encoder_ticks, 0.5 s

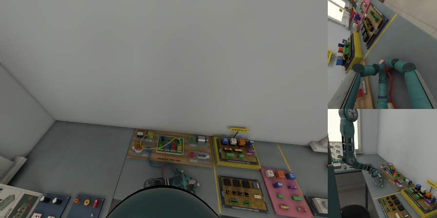R joints -17 -10 74 -92 -103 -65, 291 -174 29, 9 -83 -55, -6 54 -84, 6, tips 0 -1 144, 14 8 152, -14 8 151. Torso joints 751. Base. Camera 109 -2 844, 67 -2 -74, -2 -100 0
1857,1936,2885,1006,881,1311,6,0,-1,144,14,8,152,-14,8,151,751,0,0,2048

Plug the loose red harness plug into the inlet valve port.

1961,1909,3242,1130,845,1205,0,0,0,144,-12,-5,134,12,-5,134,751,0,0,2048
